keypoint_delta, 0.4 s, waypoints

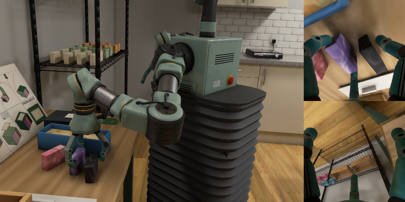R 32 337 1404, -10 99 1, -90 -9 -43, 142, tips 0 -82 147, 71 41 147, -71 41 147. L -192 430 785, 0 100 0, 100 0 -6, 93, tips 0 53 147, 47 -28 146, -48 -28 146. Base. Camera 1258, 1 29 96, 100 -4 0

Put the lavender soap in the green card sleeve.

R500500501t500500500i500500500m500500500 L500481501484501501514500501t500500500i495502501m506502500 B500500500
